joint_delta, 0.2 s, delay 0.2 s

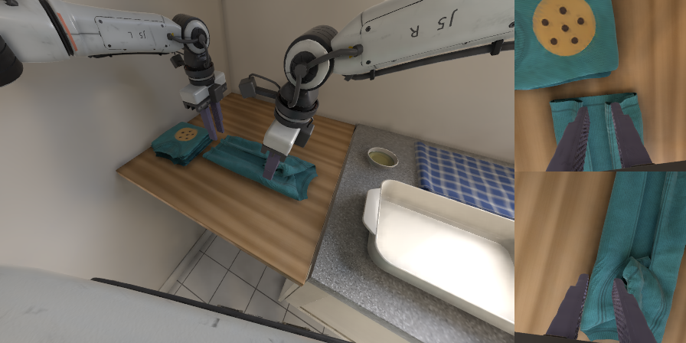R joints 128 6 -122 95 -54 54 -7, 443 40 79, 11 17 -98, 97 -23 7, 32. L joints 114 32 -120 73 -67 77 -72, 579 240 65, 7 -1 -100, 96 -27 7, 30. Torso joints 337. Base. Head 12 49. Camera 146 16 404, 65 13 -75, 20 -98 0

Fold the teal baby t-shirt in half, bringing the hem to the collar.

R506516528468545549502500 L511474519439530577447500 B500500500
